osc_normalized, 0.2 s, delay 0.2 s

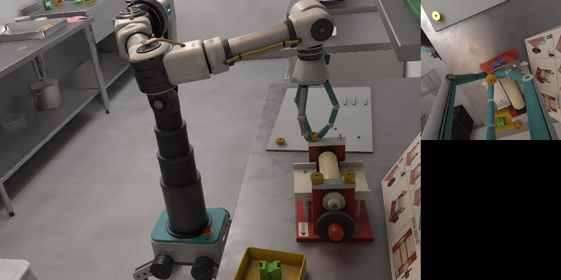R 541 -412 172, 0 0 -100, 60 -80 0, 21, tips 0 -15 198, 15 8 199, -15 9 199. Base. Camera 590 -1459 727, -26 85 -46, 97 22 -13

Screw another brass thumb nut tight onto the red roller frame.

[0.000, 0.000, 0.000, -0.005, -0.004, -0.635, 0.93, 0.000, 0.000, 0.000, 0.000, 0.000, 0.000, 0.000, 0.000, 0.000, 0.000, 0.000, 0.000]
